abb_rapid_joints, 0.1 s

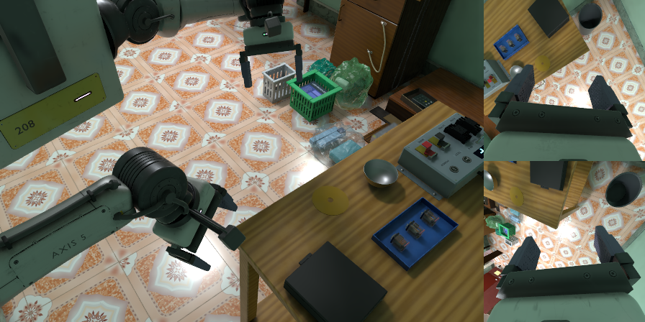R joints 96 23 -95 109 83 -64 -106, 486 28 313, 21 36 -91, 29 -91 -29, 94. L joints 6 75 21 141 -88 87 -6, 355 342 384, 45 -31 -84, -78 -60 -19, 94. Torso joints 375. Base. Camera 742 -179 849, -45 49 -74, 74 67 0
T_ROB_R: MoveAbsJ [96.3,23.4,-94.6,109.5,83.2,-64.4,-106.4], vmax, fine, tool0;
T_ROB_R: g_MoveTo 94.0;
T_ROB_L: MoveAbsJ [5.8,74.5,20.8,141.0,-88.1,86.9,-5.8], vmax, fine, tool0;
T_ROB_L: g_MoveTo 94.0;
Set_torso [375.2];
Set_base [0.0,0.0,0.0];

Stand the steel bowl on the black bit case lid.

T_ROB_R: MoveAbsJ [96.3,23.5,-94.5,109.5,83.2,-64.5,-106.4], vmax, fine, tool0;
T_ROB_L: MoveAbsJ [5.0,73.6,21.4,140.7,-88.8,87.3,-5.8], vmax, fine, tool0;
